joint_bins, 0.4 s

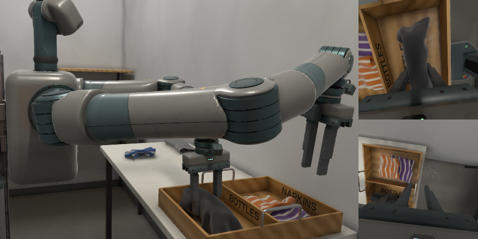R joints 100 52 -83 78 -82 104 -153, 658 -422 207, 0 9 -100, 0 -100 -9, 42. L joints 95 -13 -98 88 92 -81 11, 467 -224 41, 5 -1 -100, -100 0 -5, 56. Torso joints 602. Base. Camera 10 -1048 445, 40 90 -16, 92 -40 4

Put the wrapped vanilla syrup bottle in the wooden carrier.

128 128 128 128 128 128 128 83 129 126 126 134 125 128 136 92 128 128 128 128
